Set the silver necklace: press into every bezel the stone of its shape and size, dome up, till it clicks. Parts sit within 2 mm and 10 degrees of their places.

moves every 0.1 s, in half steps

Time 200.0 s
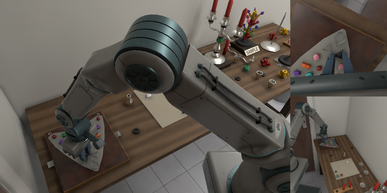C546 R452681350500600500450500413017e503555321

R500512500
R500512500
hold
hold
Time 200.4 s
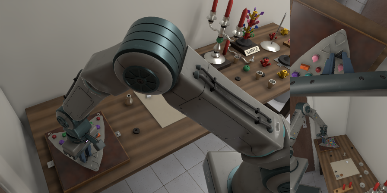C546 R452682350499600500450499413017e502556322

R502504501501500498510
R502504501501500498506
hold
hold
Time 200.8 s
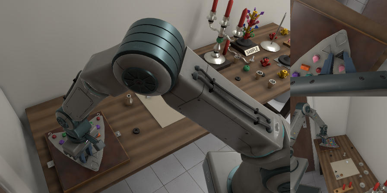C546 R452682350500600500450500413024e502556321

R498500499
R498490499
R500482500
R502482501
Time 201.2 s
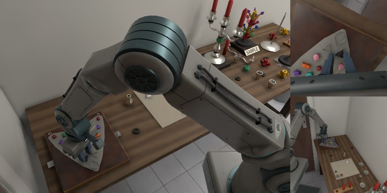C546 R452680350500600500450500413023e503555321

R500492500500500500477
hold
R500504500
R500512500
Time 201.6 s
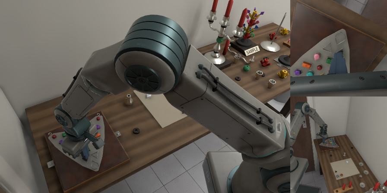C546 R452680350500600500450500413000e503555321

R500520500
R500522500
R500528500
R500530500
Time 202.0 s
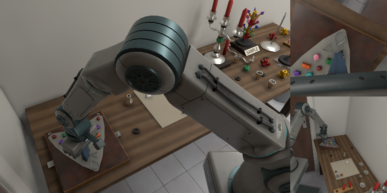C546 R452681350499600500450500413000e502556321

hold
hold
R500516500
R500504500
R500490500
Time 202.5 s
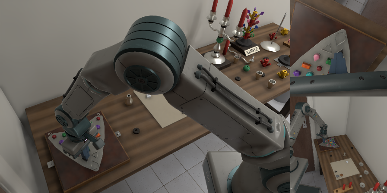C546 R452680350500600500450500413000e503555321

R502478504500500500530
R513468516500498500500
R528468533500494500500e524472509
R545470552502480501500
